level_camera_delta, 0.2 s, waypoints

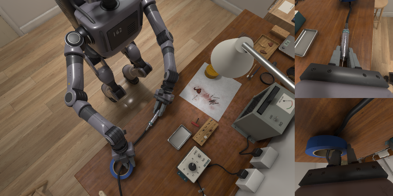R -74 877 30, 26 83 -50, 95 -12 29, 22. L 67 890 295, -30 62 -72, -78 27 56, 25. Camera 913, 1 92 39, 100 -1 0

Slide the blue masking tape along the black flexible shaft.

R500500500500500500518 L500500500500500500511
